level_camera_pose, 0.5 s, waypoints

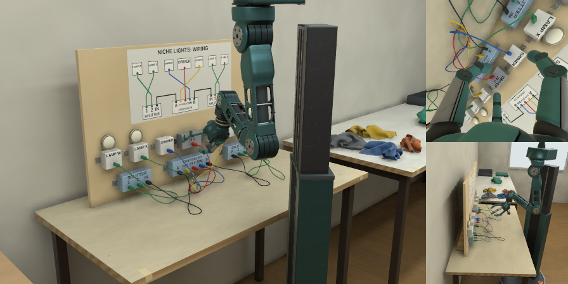R -57 507 1732, -59 59 55, -43 -81 40, 89, tips 0 -21 155, 60 35 155, -60 34 154. Base. Camera 735, 0 28 96, 100 1 0
R486627683441559555457419540089t500500500i500500500m500500500 B500500500

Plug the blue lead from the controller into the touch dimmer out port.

R486627683441559555457419540148t500434497i512507498m487508498
